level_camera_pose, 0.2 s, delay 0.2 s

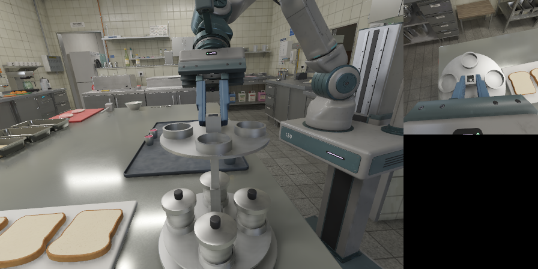R 15 77 300, -3 75 -66, -100 1 6, 23. Camera 1170, -2 33 94, 100 5 0
R504519325497575434400501506023

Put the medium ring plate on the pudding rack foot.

R504527325497575434400501506000
